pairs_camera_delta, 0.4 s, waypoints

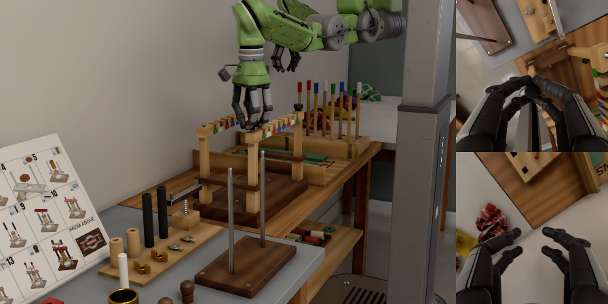R 239 -346 2252, -1 97 24, -90 10 -43, 33, tips 18 -25 147, 18 25 147, -18 24 146, -18 -25 147. L 57 -70 1311, 2 96 27, -56 -21 80, 0, tips 19 8 146, 18 -8 146, -18 -8 146, -18 8 146. Base. Camera 1301, -2 -96 -26

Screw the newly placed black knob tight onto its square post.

R: rotation rx=-0.1 ry=+0.0 rz=+0.0 grip=-1 thumb thumb_x=+0 thumb_y=-1 thumb_z=+0 index index_x=+0 index_y=+0 index_z=+0 middle middle_x=+0 middle_y=-1 middle_z=+1 ring ring_x=+0 ring_y=+1 ring_z=+0 | L: position x=+0 y=+0 z=+0 rotation rx=-0.1 ry=-2.9 rz=-0.9 grip=+23 thumb thumb_x=+0 thumb_y=+12 thumb_z=+1 index index_x=+0 index_y=-12 index_z=+1 middle middle_x=+0 middle_y=-12 middle_z=+1 ring ring_x=+0 ring_y=+12 ring_z=+1 | base forward=+0 left=+0 turn_left=+0.0
